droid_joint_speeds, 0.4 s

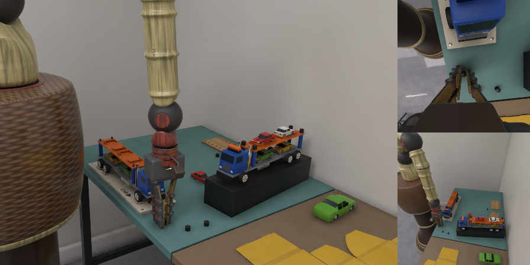R joints 50 22 70 83 5 5 -127, 280 -292 20, 0 1 -100, 95 -30 0, 13. Torso joints 399. Base. Camera -354 -944 573, 72 62 -33, 66 -75 4

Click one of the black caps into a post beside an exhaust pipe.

[0.00, -0.07, -0.02, 0.07, -0.02, 0.03, 0.02, 0.95, 0.000, 0.000, 0.000, 0.000]
